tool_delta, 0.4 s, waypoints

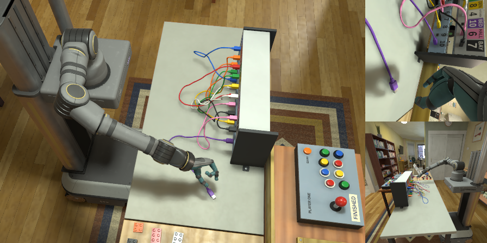R 100 1167 471, 40 72 -56, 82 0 58, 16, tips 13 19 104, 13 60 106, 6 36 62. Base. Camera 1262, 0 86 52, 100 0 0

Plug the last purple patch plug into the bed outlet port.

R508499512501500501499t500500500i500499499m500500500 B500500500
